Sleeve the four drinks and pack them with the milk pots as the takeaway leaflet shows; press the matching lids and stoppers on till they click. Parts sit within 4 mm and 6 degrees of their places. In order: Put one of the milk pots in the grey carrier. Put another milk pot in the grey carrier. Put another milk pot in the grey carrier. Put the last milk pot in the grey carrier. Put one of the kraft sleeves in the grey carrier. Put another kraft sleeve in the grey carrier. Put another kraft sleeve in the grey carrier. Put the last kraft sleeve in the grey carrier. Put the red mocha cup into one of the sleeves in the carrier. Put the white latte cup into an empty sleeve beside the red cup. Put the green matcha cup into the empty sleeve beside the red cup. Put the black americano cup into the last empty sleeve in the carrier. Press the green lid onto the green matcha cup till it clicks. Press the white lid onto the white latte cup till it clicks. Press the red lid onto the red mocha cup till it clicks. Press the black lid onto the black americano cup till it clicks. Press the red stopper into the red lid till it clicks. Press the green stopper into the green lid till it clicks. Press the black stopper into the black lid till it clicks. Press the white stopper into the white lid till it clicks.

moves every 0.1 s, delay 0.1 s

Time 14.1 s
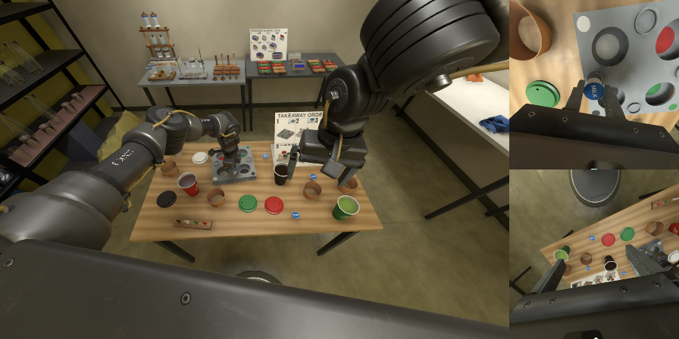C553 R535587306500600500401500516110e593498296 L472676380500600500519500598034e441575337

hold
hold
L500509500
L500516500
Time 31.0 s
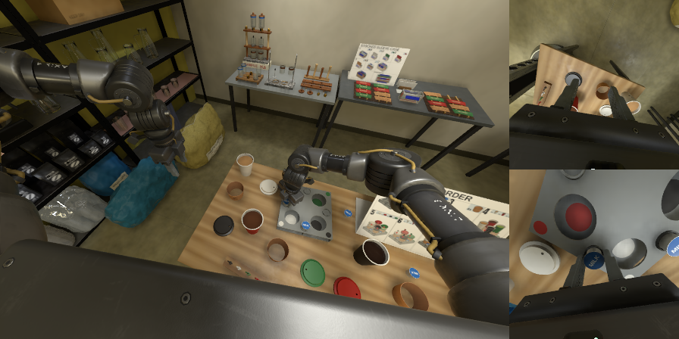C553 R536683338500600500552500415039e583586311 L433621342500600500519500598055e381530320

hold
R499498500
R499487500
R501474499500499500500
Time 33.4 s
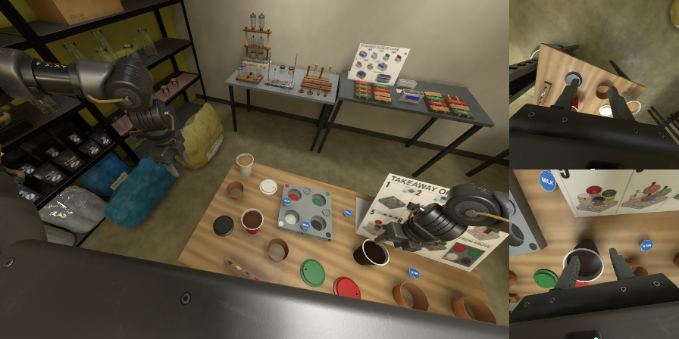C553 R619664286500600500598500482055e654562247 L433621342500600500519500598055e380530321

R547516472500487500500
R540531475500488499500
R537540477500489499500
R535541478500489500500
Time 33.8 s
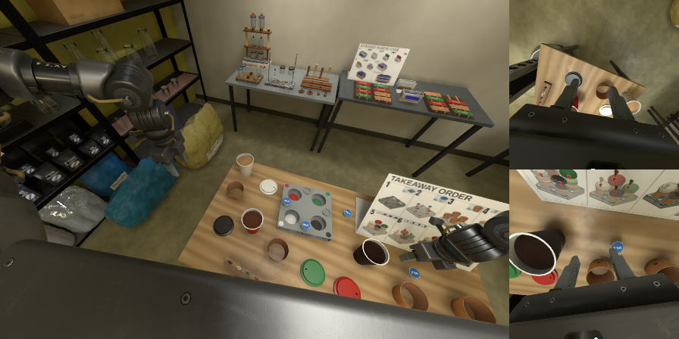C553 R639672273500600500600500503055e657562231 L433621342500600500519500598055e380530321

R529534483500492500500
R520524487500494500500
R510512494
hold
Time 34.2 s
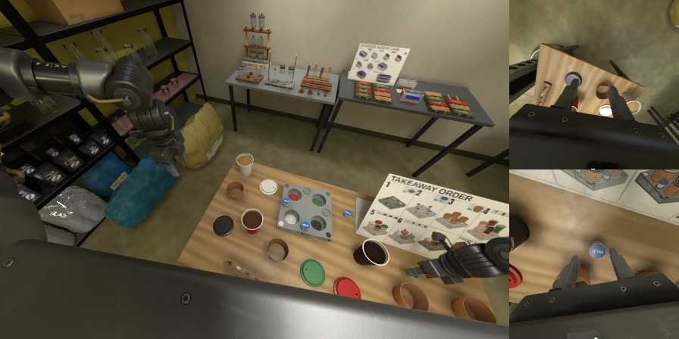C553 R649684266499600499599501513055e656565230 L433621342500600500519500598055e380530320

hold
hold
R500500500
R500502500
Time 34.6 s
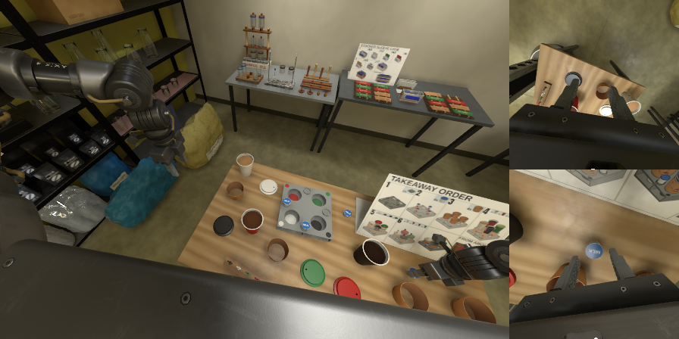C553 R650685266500600499599500513055e657565230 L433621342500600500519500598055e381530320

R500511500e499503508
R500521501501500500500e497510517
R501521502e497510515
R500515501e497510510
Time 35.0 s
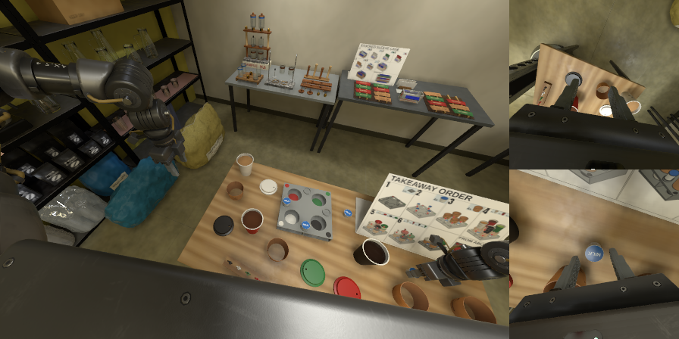C553 R650689267500600500599500513055e656567233 L433621342500600500519500598055e381530321

R500507500
hold
hold
hold
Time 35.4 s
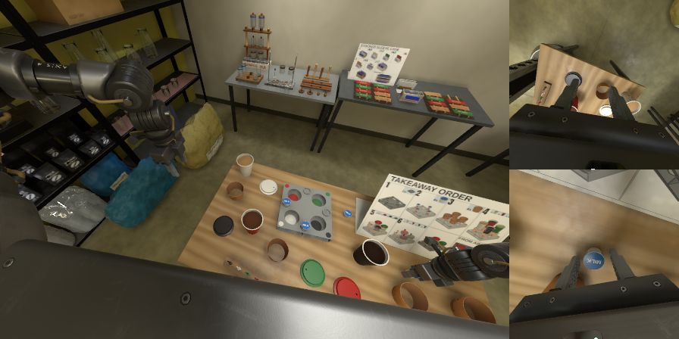C553 R650693267500600500599500513055e655569236 L433621342500600500519500598055e380530321

hold
R500500500500500500475
R500500500
hold
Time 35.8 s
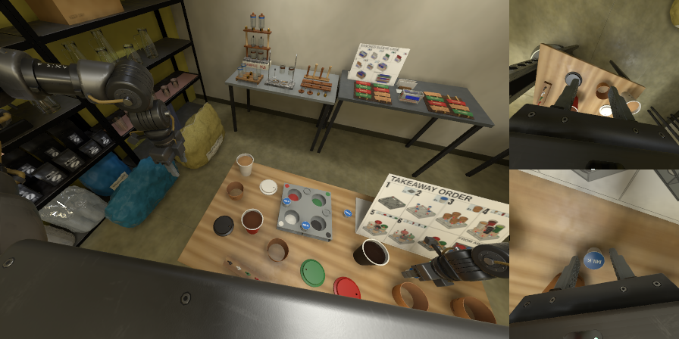C553 R650693267500600500599500513054e655569235 L433621342500600500519500598055e380530320

hold
hold
hold
R497495503500504500494
R491487508500512500500
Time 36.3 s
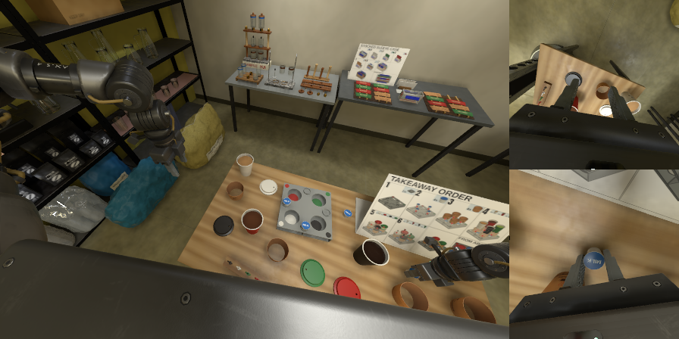C553 R650693267500600500599500513034e655569235 L433621342500600500519500598055e380530321

R483476515500521500500
R475467520500530500500
R471461524499536500500
R471460524499538500500
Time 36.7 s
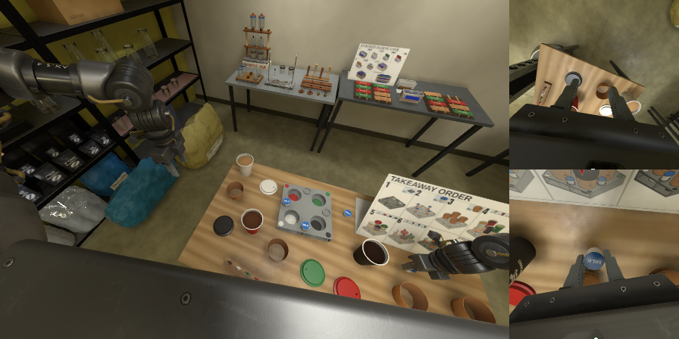C553 R644685272500600501599500487034e656566235 L433621342500600500519500598055e380530321

R471459525499538500500
R470459525500537500500
R470464525500537500500
R470473525499538500500e495495530
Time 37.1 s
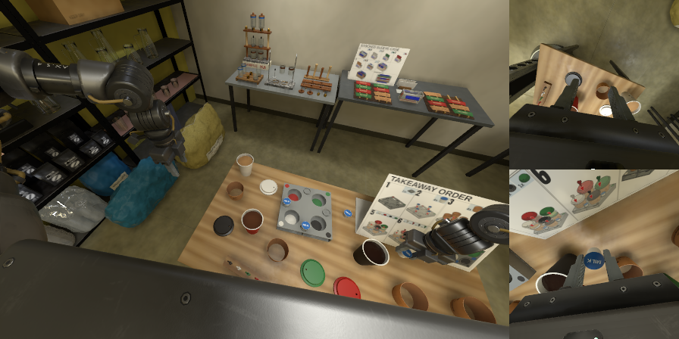C553 R633669282500600501580500440034e656563238 L433621342500600500519500598055e381530321

R471485525499538501500e492499535
R470493526500538500500e491501536
R470499525500539500500
R470500525500538500500
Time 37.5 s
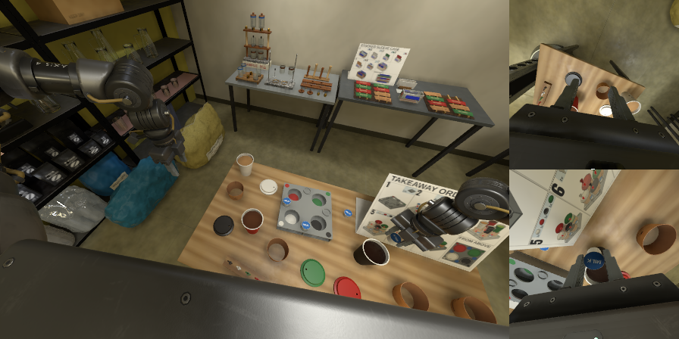C553 R621661292500600500540500408034e654562250 L433621342500600500519500598055e381530320

R471503524500538501500
R470506525500538501500
R470511524500538500500
R470513525500538500500e479512535
